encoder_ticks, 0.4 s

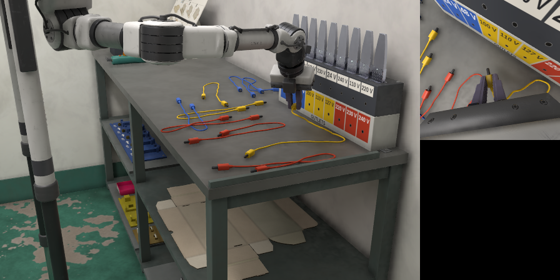R joints 73 91 -95 88 104 -63 -31, 806 -213 73, 32 28 -90, 68 -74 1, 13. Torso joints 619. Base. Camera 22 -1338 489, 39 85 -36, 91 -42 -1
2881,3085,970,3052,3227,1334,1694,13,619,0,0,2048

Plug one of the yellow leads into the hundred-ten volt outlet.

2822,3154,882,3105,3045,1449,2274,0,619,0,0,2048
